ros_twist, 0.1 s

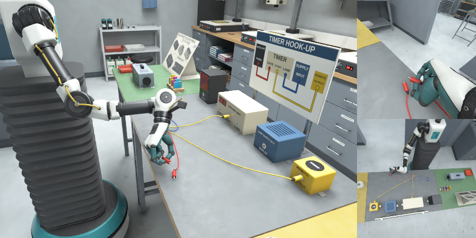R 377 -594 47, 24 -39 -89, -90 -44 -5, 1, tips 17 35 105, 18 57 108, 7 45 62, -10 42 56, -22 41 50. Base. Camera 180 -1240 567, 31 83 -46, 94 -34 1

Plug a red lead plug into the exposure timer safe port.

twist: {linear: {x: 0.009, y: 0.002, z: 0.039}, angular: {x: 0.00, y: -0.04, z: 0.20}}
gripper: {position: 0.000}
thumb: {thumb_x: 0.000, thumb_y: 0.000, thumb_z: 0.000}
index: {index_x: 0.000, index_y: 0.000, index_z: 0.000}
middle: {middle_x: 0.000, middle_y: 0.000, middle_z: 0.000}
ring: {ring_x: 0.000, ring_y: 0.000, ring_z: 0.000}
little: {little_x: 0.000, little_y: 0.000, little_z: 0.000}
cmd_vel: {linear: {x: 0.000, y: 0.000}, angular: {z: 0.00}}
